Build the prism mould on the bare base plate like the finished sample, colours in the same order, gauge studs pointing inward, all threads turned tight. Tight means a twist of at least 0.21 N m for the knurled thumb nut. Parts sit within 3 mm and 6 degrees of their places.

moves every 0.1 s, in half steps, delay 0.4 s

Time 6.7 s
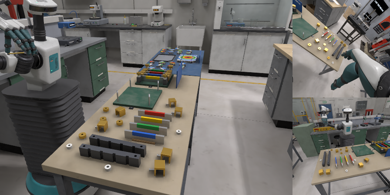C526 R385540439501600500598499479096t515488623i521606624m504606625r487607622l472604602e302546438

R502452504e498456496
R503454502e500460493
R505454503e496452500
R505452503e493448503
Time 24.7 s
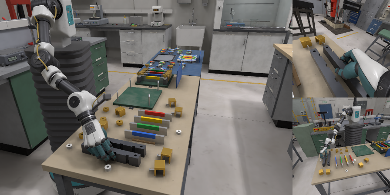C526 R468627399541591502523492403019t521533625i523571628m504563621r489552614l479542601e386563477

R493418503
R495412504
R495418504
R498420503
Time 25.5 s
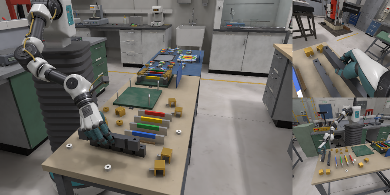C526 R468608398542591502523491403019t520532625i523570628m504562621r489552614l479542601e376554468

R493484503
hold
R495484504
R496484507499498502500
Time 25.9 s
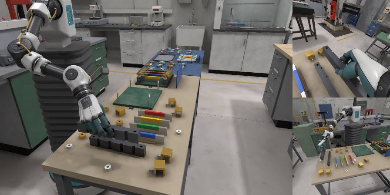C526 R469602399542591502523491403019t520532625i523570628m504562621r489552614l479542601e373548464

R497484517499494502500
R499486532500490500500
R504486559500480500500
R509486583500470500500
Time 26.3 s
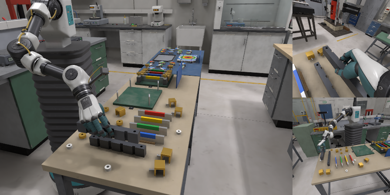C526 R469602398542591502523492403019t520532625i523570628m504562621r489552614l479542601e373548464

R514486607500460500500
R515486620500456500500
R514488629500454500500
R511488629500454500500
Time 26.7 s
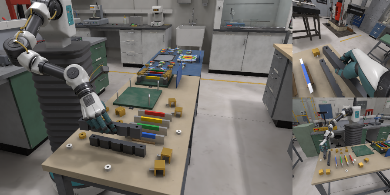C526 R470602406541591506533491406019t520532625i523570628m504562621r489552614l479542601e370545463

R505488628500456500500
R503486629502456501500
R498486628502458501500
R498484628500460500500
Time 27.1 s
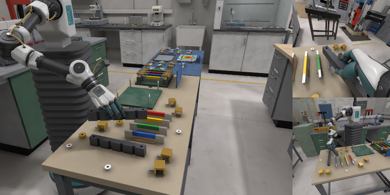C526 R474602431537591518560491420019t520532625i524570628m504562621r489552614l479542601e364538460

R495486629500460500500
R494486628500458500500
R488486629500456500500
R487486631500456500500
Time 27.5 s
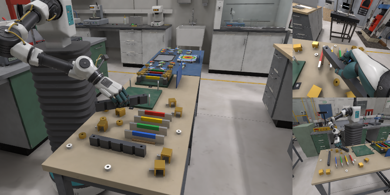C526 R474602457530591528581491442019t520532625i524570628m504562621r489552614l479542601e362535459

R486488628500458500500
R484488631503456499500
R484488631503456499500
R484488629500456500500
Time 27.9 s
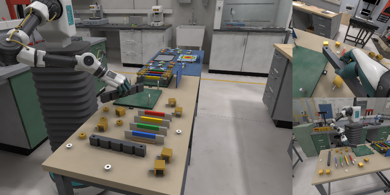C526 R472601483520591535594491468019t520532625i524569628m504562621r489552614l479542601e360544463

R486490625500458500500
R487492616500462500500
R488496599503468499500
R491500572501476498500
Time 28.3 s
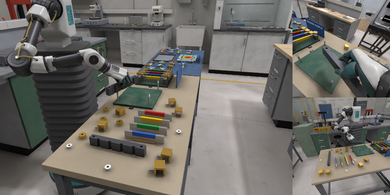C526 R469601509509591540600491498019t520532625i524569628m504562621r489552614l479542601e360562475

R494502541500486500500
R496500518500494500500
R498496503
hold
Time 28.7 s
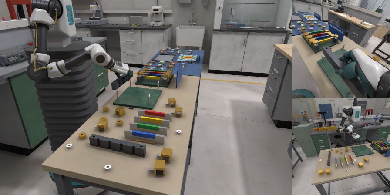C526 R466602531499591541597491523019t520532625i524569628m504562621r489552614l479542601e366581497

hold
hold
hold
hold
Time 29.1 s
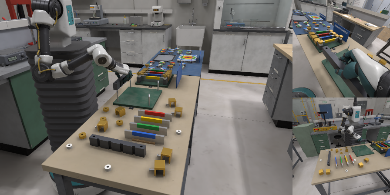C526 R466605535497591541596491527019t520532625i524569628m504562621r489552614l479542601e367584505

R500490500
R503494499
R503498499499500497500
R502500501
R499502502
